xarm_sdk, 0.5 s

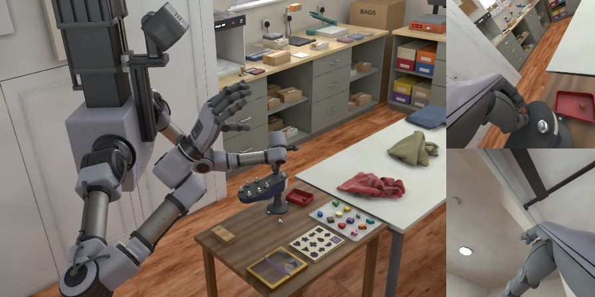R 429 -272 830, 91 39 9, 0 -23 97, 96, tips 15 -12 123, 26 105 124, 5 106 125, -16 106 122, -40 102 103. L 490 539 191, 0 -1 -100, 21 -98 1, 9, tips 14 -33 124, 21 -57 126, 5 -57 125, -12 -42 56, -28 -40 51. Base. Camera 513 -1243 1232, -13 88 -46, 99 11 -7
right.set_servo_cartesian([428.9, -271.7, 830.0, 84.5, -12.1, 114.5])
right.set_gripper_position(850)
right.move_thumb(15.0, -12.1, 123.1)
right.move_index(25.9, 105.5, 124.4)
right.move_middle(5.0, 106.4, 125.3)
right.move_ring(-16.1, 106.2, 121.7)
right.move_little(-39.7, 102.0, 103.2)
left.set_servo_cartesian([490.0, 538.7, 190.8, 179.7, -0.2, 12.4])
left.set_gripper_position(84)
left.move_thumb(14.1, -32.7, 124.0)
left.move_index(21.3, -57.1, 126.1)
left.move_middle(5.0, -57.3, 125.2)
left.move_ring(-11.7, -42.1, 56.0)
left.move_little(-27.7, -39.9, 51.4)
base.move(0.0, 0.0, 0.0)

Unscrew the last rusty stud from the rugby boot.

right.set_servo_cartesian([428.9, -271.8, 830.0, 84.5, -12.2, 114.5])
right.move_index(25.9, 105.4, 124.4)
right.move_ring(-16.1, 106.2, 121.8)
left.set_servo_cartesian([489.1, 538.1, 190.8, 180.2, 0.1, 64.7])
left.set_gripper_position(0)
left.move_thumb(16.8, -49.5, 118.2)
left.move_index(20.3, -45.4, 121.5)
left.move_middle(5.0, -48.3, 121.1)
left.move_ring(-11.6, -42.1, 55.9)
left.move_little(-27.5, -40.0, 51.3)
base.move(0.1, 0.0, 0.0)
